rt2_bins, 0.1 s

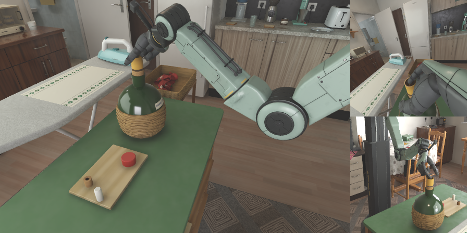R 781 -211 343, 72 8 -69, 10 -100 -1, 36, tips 19 18 149, 20 94 150, 8 52 89, -14 48 80. Camera 380 417 588, 30 -77 -56, -93 -36 1

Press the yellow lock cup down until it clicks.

0 128 128 125 128 128 128 175 128 128 128 127 127 128 128 128 128 128 128 128
